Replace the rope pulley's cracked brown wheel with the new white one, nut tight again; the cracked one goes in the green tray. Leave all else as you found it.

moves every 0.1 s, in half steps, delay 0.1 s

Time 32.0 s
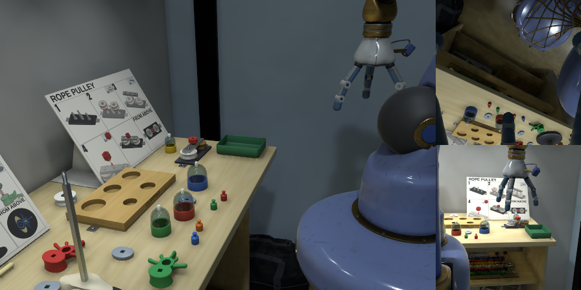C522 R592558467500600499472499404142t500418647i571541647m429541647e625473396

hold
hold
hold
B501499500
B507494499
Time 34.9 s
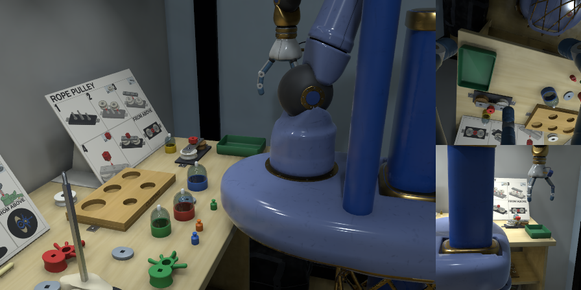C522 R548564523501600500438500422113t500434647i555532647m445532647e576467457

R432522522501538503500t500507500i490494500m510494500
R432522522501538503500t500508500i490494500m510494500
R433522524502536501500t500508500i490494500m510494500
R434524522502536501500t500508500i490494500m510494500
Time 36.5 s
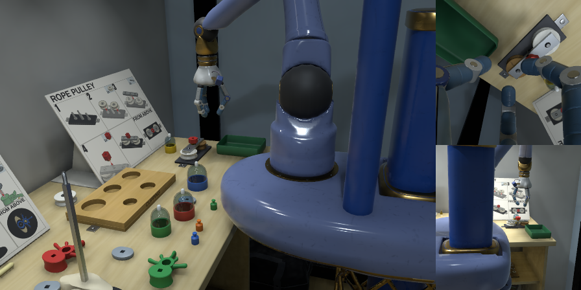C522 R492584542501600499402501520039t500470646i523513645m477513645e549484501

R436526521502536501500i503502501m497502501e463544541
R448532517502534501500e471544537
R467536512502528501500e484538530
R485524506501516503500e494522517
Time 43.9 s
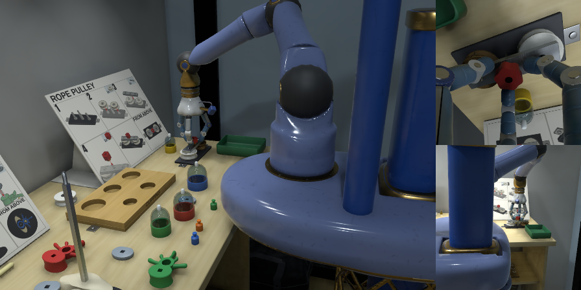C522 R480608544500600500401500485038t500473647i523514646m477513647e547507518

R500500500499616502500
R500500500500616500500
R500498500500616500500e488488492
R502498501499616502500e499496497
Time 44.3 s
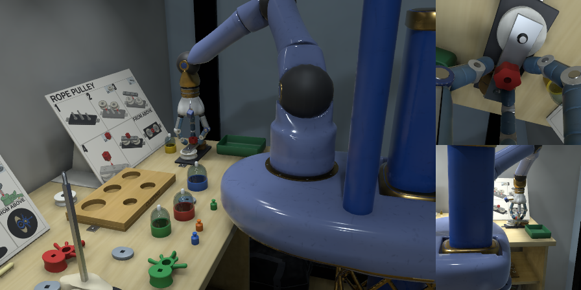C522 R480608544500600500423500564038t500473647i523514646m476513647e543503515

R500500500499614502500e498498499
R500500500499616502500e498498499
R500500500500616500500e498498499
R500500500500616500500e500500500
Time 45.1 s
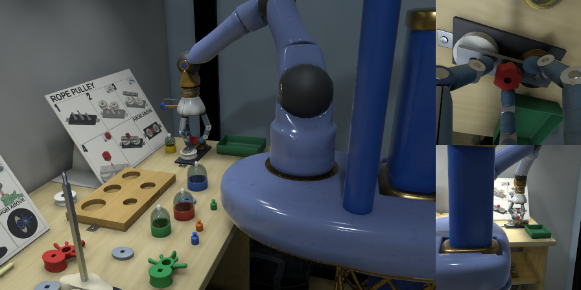C522 R480608544500600500571500570038t500473647i523514646m476513647e543502515

R500500500500616500500
R500500500499616502500
R498498499499616502500
R500498500498614499500e453466470
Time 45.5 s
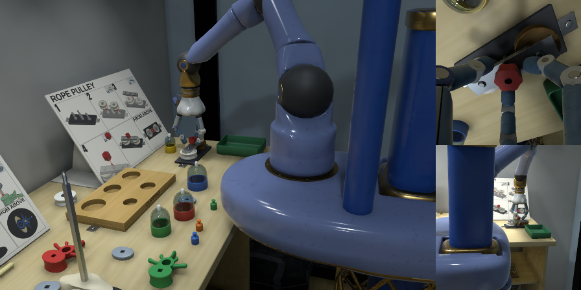C522 R480608544500600500600500494038t500473647i523514646m476513647e539498512

R501496503497582501500e450466467
R499494504499538502500
hold
hold
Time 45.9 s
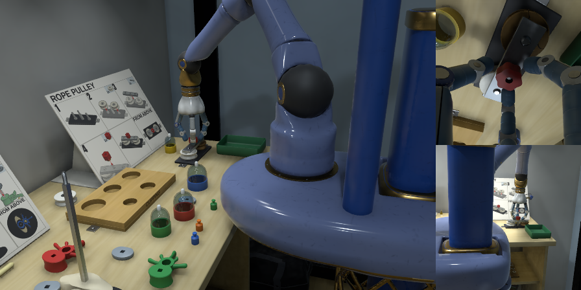C522 R481607545499600499591500458038t500473647i523514646m476513647e532494508

hold
R499502497503486499500t500503500i499499500m503499500
R499502496503476497500t500508500i494496500m505498500
R499502496503482499500t500505500i491495500
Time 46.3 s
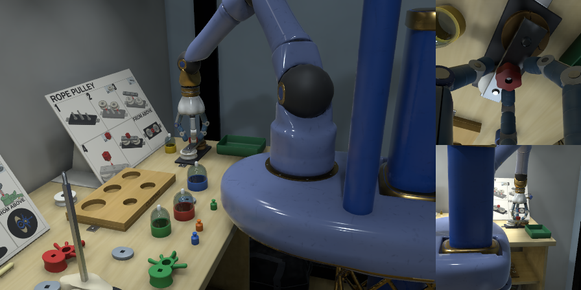C522 R480608544500600500594500466034t500476647i522513646m478513647e532494508

Rt500505500i496498500m505497500
R500500500500498500500t500501500i501500500m505497500
Rt500504499i496497498m505497498
Rt500508496i490494495m509495495
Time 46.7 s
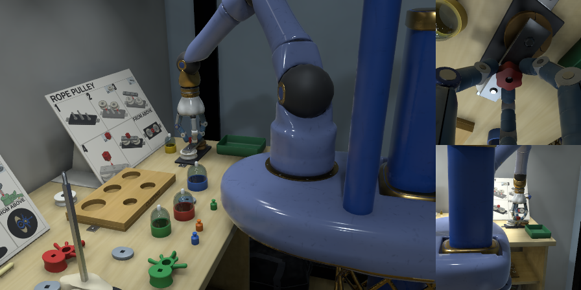C522 R480608544500600500595500469027t500480647i519511646m481511647e532494508

Ri489493495m509495495
hold
Ri490494496m509495496
R500500500500492500500t500507497i489494495m510495495
R501500498500456500500t500508497i488494495m511495495e527514515
R501500498500414500500e549530531
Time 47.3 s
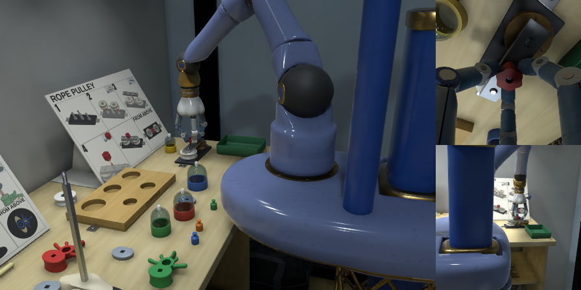C522 R480608544500600500597500474026t500480646i519511646m481510646e534495509

R501500498500392500500t500509496i488492494m512495494e554538535
R501500498500390500500t500510495i486491493m514494493e550542533
R501500498500390500500t500512495i485491492m516493492
R503500499500390500500i484490492m517493492
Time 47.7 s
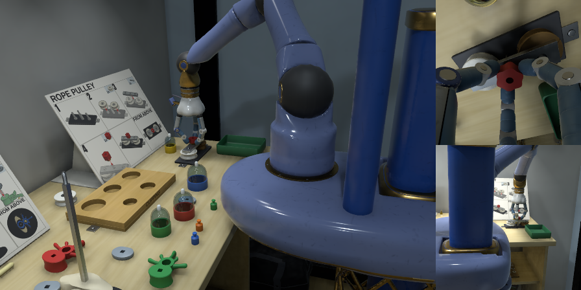C522 R480608544500600500588500548025t500481646i519511646m481510646e544503515

R503500499501388498500
R503500499501388498500
R503500499500388500500
R503500499498388499500
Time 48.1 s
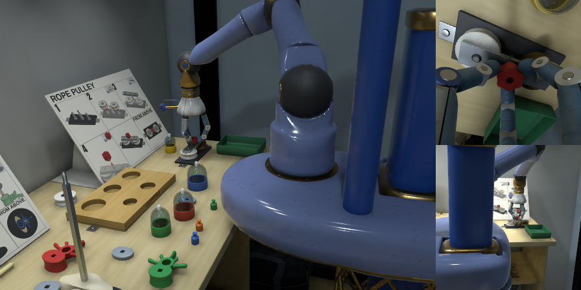C522 R481608544499600501526500597025t500481646i519511646m482510646e549508518

R503500499499390497500
R503500499501390498500
R503500499500388500500
R503500499500388500500
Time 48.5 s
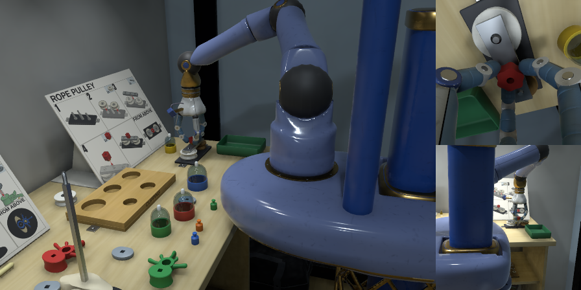C522 R481608544499600500448500586025t500482646i519511646m482511646e553513520

R503500499501390498500
R503500499501388498500m518493491
R502500501499388497500t500510496i483488491m518494492
R500500500499388497500e503514505
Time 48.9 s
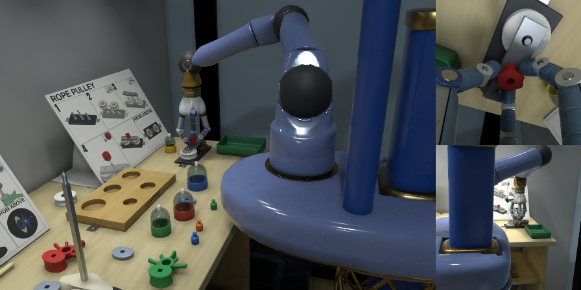C522 R481608544499600500402499522025t500482646i518512646m481511646e555518522

R501500498501388498500e498498499
R501500498501388498500
R501500498501388498500e497504501
R501500498500388500500e496494499
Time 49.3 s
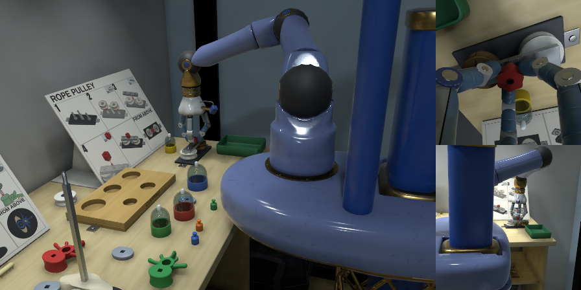C522 R481608544500600500417500445025t500482646i518511646m481511647e555519522

R501500498500388500500
R501500498501388498500t500510495i485490492m519494491e497502501
R501500498501388498500
R501502498501390498500e494494498
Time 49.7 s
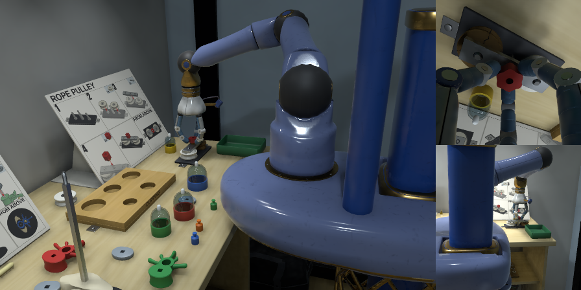C522 R481607544500600500482500402025t500481646i518511646m481511647e555519523

R501500498499388497500
R501500498501388498500
R501500498500390500500
R503500499500396500500
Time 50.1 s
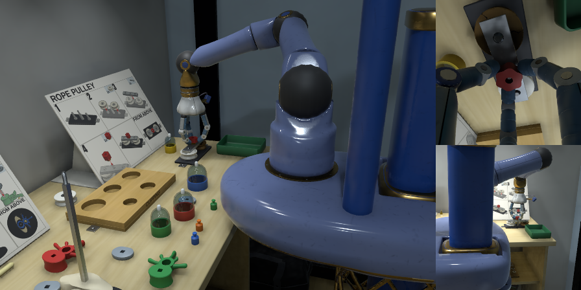C522 R480608544500600500559500419025t500480646i518510646m481511646e555521523

R503500499501432498500
hold
R503500499500496500500
hold
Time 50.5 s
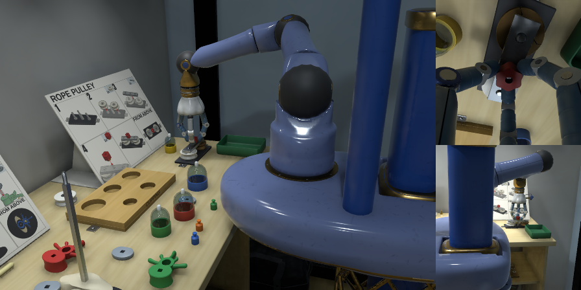C522 R480607544500600501586500449025t500480646i518510646m482510646e556522523

hold
R500500500500500500500
hold
hold
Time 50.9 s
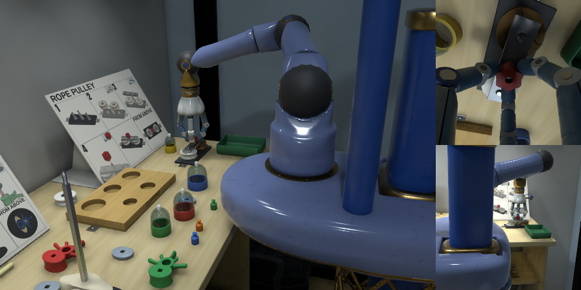C522 R480607544500600501586500449025t500480646i518510646m482511646e556523523

Rt500512495i484492492
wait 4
Rt500511495i484493492m517494492
Rt500505498i492496497m508497497
R503500499500502500500t500499500i500499500m500500501
Ri501500500m499501500
R502502501498510499500t500499500i501501500m499501500
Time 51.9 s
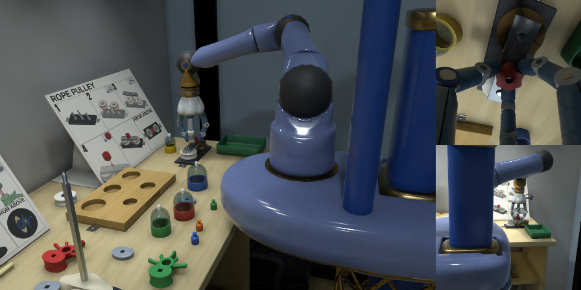C522 R480607544500600501586500448028t500479647i519510646m480511647e556522523

R500502500498548499500t500499499i501502499m499502499e484470492
R500500500500588500500t500497500i503502500m498502500
R500498500502610501500t500495500i504502500m496502500
R500498500500614500500i503502500m497501500
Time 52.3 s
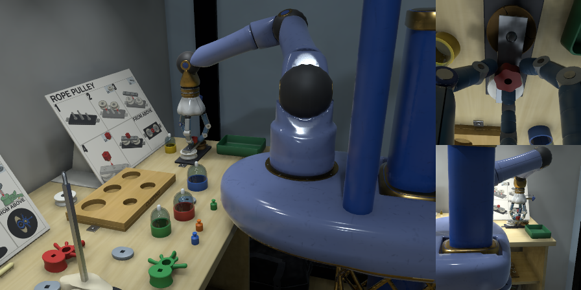C522 R480608544500600500556500417032t500476646i521512646m479513646e553516522

R500498500499616502500i502502500
R498498499500614500500
R500500500500616500500
R500500500500616500500
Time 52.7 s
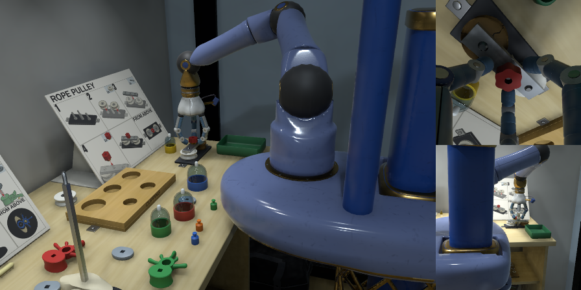C522 R480608544501600500477500403039t500472647i524514646m476513646e550512520

R500498500499616502500
R500498500499614502500
R500498500500616500500
R500500500500614500500
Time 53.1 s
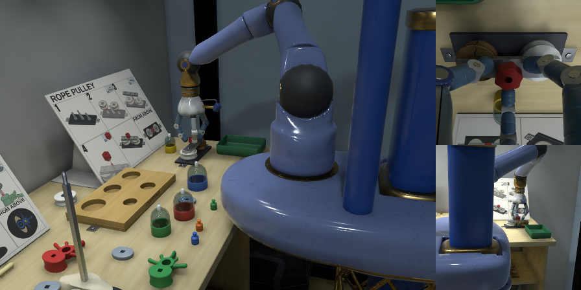C522 R481608544500600499412500452039t500472647i524514646m476513646e547507518

R498500499500616500500
R500500500499616502500
R500498500499616502500
R500498500500616500500e496492494
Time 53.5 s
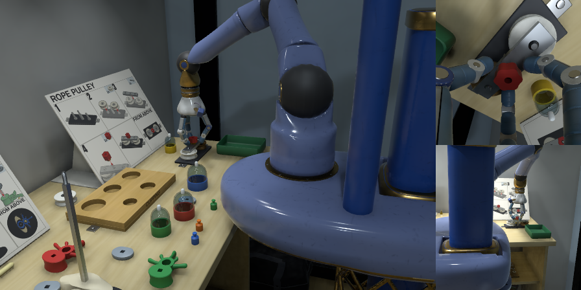C522 R481608544500600499406500533039t500472647i524514646m476513646e543502515

R500500500500616500500e504504501
R500500500499614502500e502500501
R500500500499614502500e502500501
R500500500500614500500e499496497
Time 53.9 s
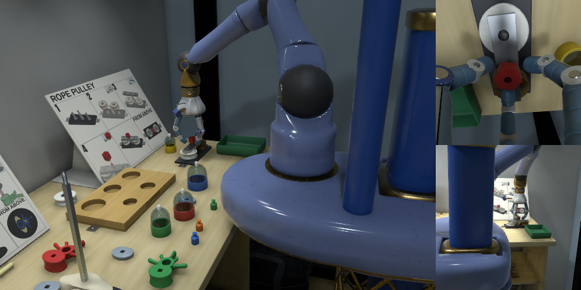C522 R480608544499600500471500596039t500472647i524514646m476513646e543502515

R500500500500616500500e499498497
R500498500502616501500e504500501
R501498498501616503500e502500501
R500500500499614502500e500500500
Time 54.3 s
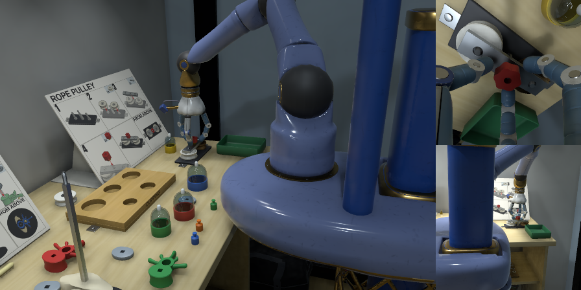C522 R480607544500600501542500591039t500472647i524514646m476513646e543502515

R500500500499616502500e500502500
R500500500500616500500
R501500498500616500500
R498498499500608500500t500503500i498499500m502499500
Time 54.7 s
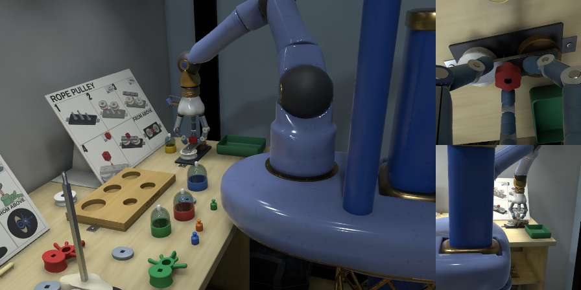C522 R481608544500600500596500529039t500472647i524514646m476513646e541500513

R500498500500570500500t500508500i494496500m507496500
Rt500504500i498499500m502499500
Rt500504498i495497498m506497498
R498500499500490500500t500507497i491495496m510495496
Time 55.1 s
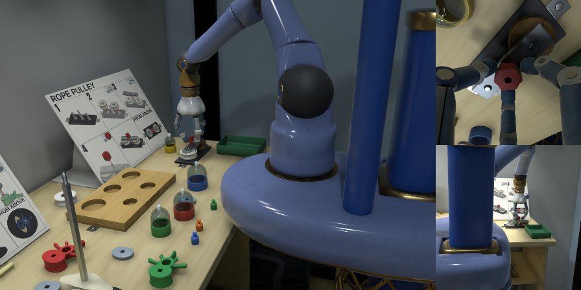C522 R481608544501600500599499488030t500477647i520512646m480512647e539498512

R498500499500452500500t500506498i493496498m508496497
R500500500500410500500t500504499i495497499m506497498
R502500501500390500500t500504499i494496498m507496497
R500500500500384500500t500505498i492495496m509495496
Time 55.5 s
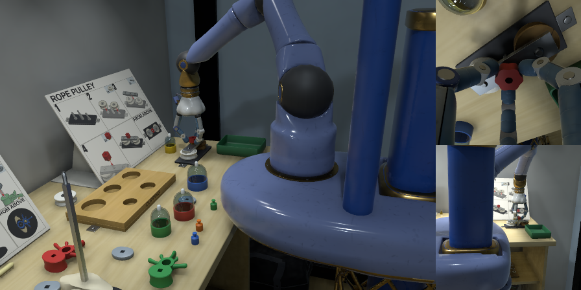C522 R480608544500600500595500531027t500479646i518511646m481511646e543502514

R500500500500384500500t500507497i491494496m511494495
R500500500500386500500t500508496i491493495m512494494
R500500500501386498500t500509496i490493495m513494494
R500500500501384498500
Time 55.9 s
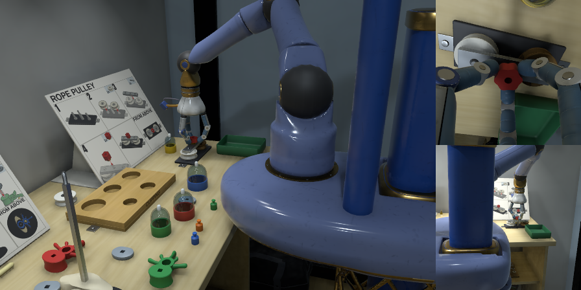C522 R480608544499600500541500591026t500479646i518510645m481510646e548507518

R500500500500384500500i489494495
R500500500498386499500
R500500500499384497500
R500500500501384498500
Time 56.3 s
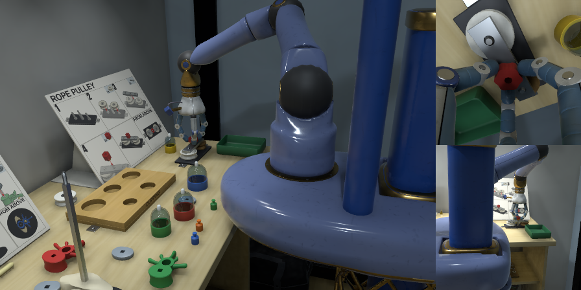C522 R480607544500600500460500592026t500479646i518510645m481510646e551513520

R500500500500386500500
R500500500500384500500e515532511
R500500500500384500500
R500500500501384498500e501506503
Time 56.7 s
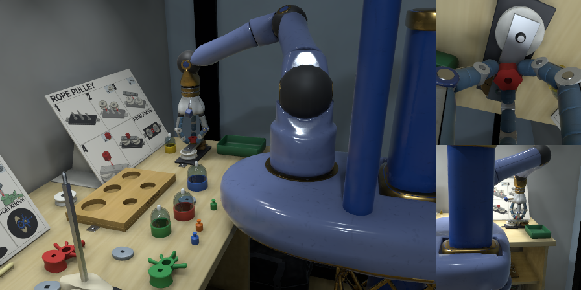C522 R480607544499600499405500532026t500479646i518510645m481510646e554519522

R500500500501384498500
R500500500501384498500e497504501
R500500500500384500500e494494498
R500500500500384500500
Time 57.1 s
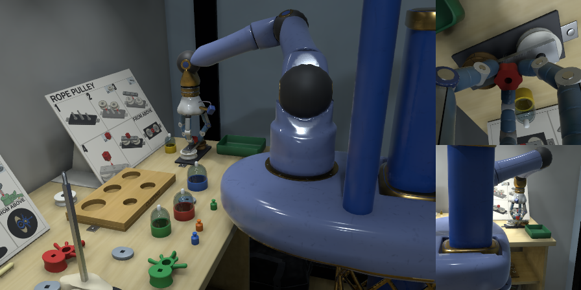C522 R481607544500600499413500451026t500479646i518510645m481510646e554518522

R500500500500384500500
R500500500501386498500e496496499
R500500500501384498500
R498500499501384498500e496494499
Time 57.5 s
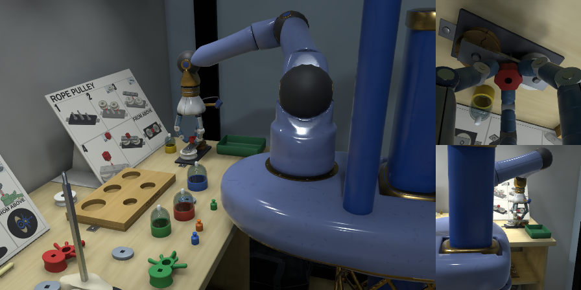C522 R481607544501600500478500403026t500479646i518510645m481510646e554519522

R500500500500384500500e501496498
R500500500500384500500
R500500500500384500500
R500500500500392500500
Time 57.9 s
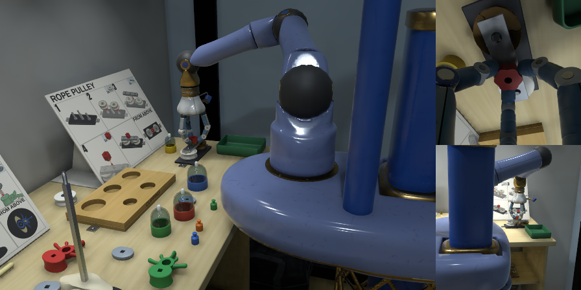C522 R480607544501600500558500418026t500479646i518510645m482510646e554520523

R500500500500432500500t500508497i489493494m512493495
R500500500500472500500
Rt500506498i491494496m510494496
Rt500505499i493495497m508496497
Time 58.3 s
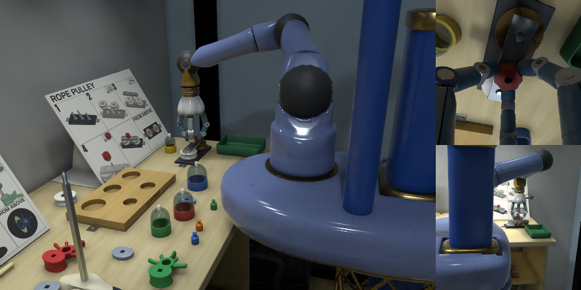C522 R480607544500600500586500449026t500479646i518510645m481510646e555522523

Rt500504499i495497498m506497498
Rt500502499i498499499m502499499
Rt500500499i500500499m499500500
Rt500499500i501501500m499500500
R500502500500508500500t500498500i501501500m499501500
R500500500500548500500t500497500i502501500m498501500
R500500500500590500500i502501500
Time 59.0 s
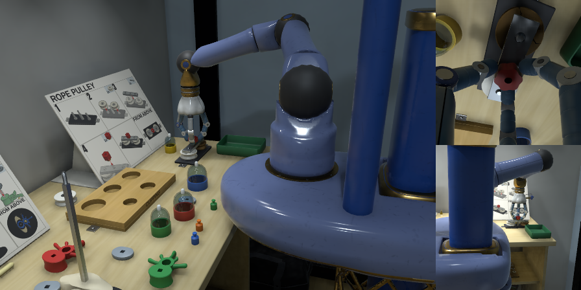C522 R480607544500600500582500443030t500477646i520511645m480511646e555521523

R500498500500610500500t500498500m498501500
R500498500500616500500t500498500i502501501m498502500
R500498500500614500500i502502501
R500500500500616500500
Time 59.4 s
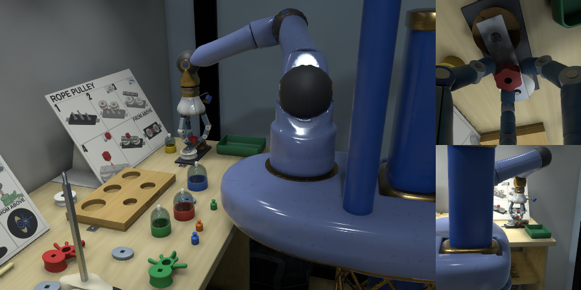C522 R481607544501600500508500400036t500474646i522512646m477513646e553516522

R500500500502616501500t500499500
R498498499501616503500
R500498500499614502500i501500500
R500500500499616502500
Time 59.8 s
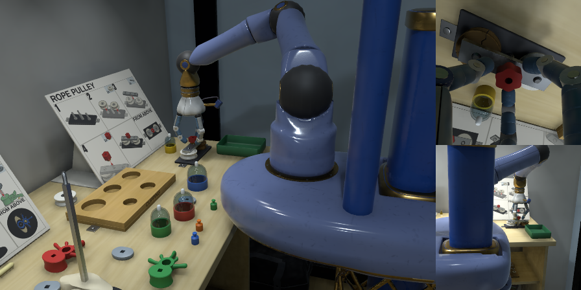C522 R480607544500600500439500421038t500473646i523514646m477513646e550511520

R500500500500616500500
R501498498500614500500
R500498500499614502500e480470485
R500498500499614502500
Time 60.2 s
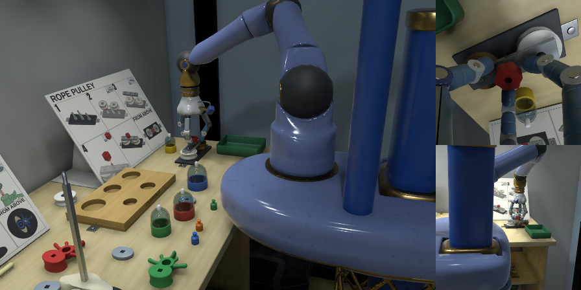C522 R480607544500600500400500492038t500473646i524513646m477514646e547506517

R500500500499616502500
R500500500499614502500e484484491
R500498500500614500500e493492496
R500498500500614500500e500500500
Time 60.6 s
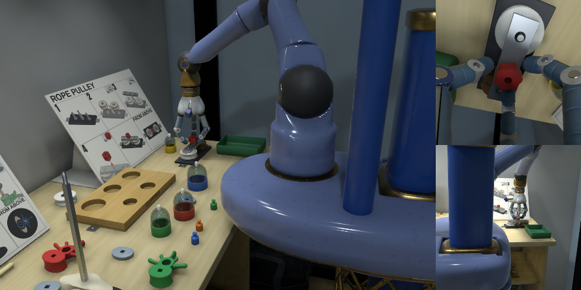C522 R480607544499600500427500569038t500473646i524513646m477514646e543502515

R500500500499616502500e502500501
R500500500499616502500e499496497
R500500500499616502500e498498499
R500500500500614500500e502502501
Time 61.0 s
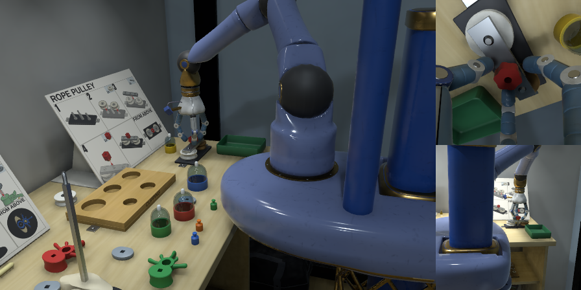C522 R480607544500600500502500600038t500473646i524513646m477514646e543502515

R500500500500616500500e498498499
R500500500500616500500e501498498
R500500500501616503500e504502501
R500500500501616503500e501498498
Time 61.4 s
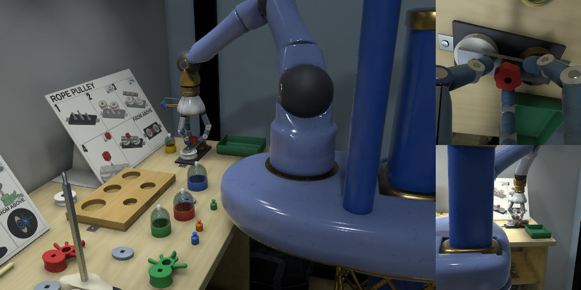C522 R480607544500600500575500566038t500473646i524513646m477514646e543502515

R500498500500616500500
R499498497500606500500t500501500i498499500m502499500
R500498500500570500500t500507500i493496500m507496500
Rt500504500i498499500m502499500
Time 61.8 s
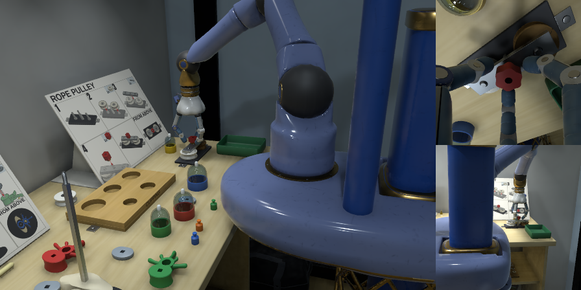C522 R480607544500600501600500494037t500473646i523513646m477513646e540499513

Rt500503499i495497498m505497498
R500500500500492500500t500506498i490495496m510494496
R501500498500452500500t500508497i488493495m513493495
R500500500500410500500t500506498i491495496m510494496
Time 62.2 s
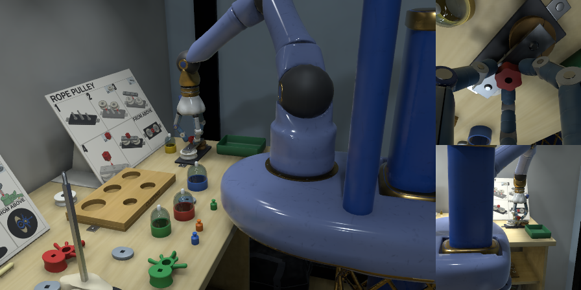C522 R481607544500600500600500494026t500479645i518511645m481510646e541500513

R500500500500388500500m509496496
R500500500500386500500t500506497i491495495m510495495
R500500500501386498500t500507497i489494495m512495494
R500500500501384498500t500508497i489493495m513494494
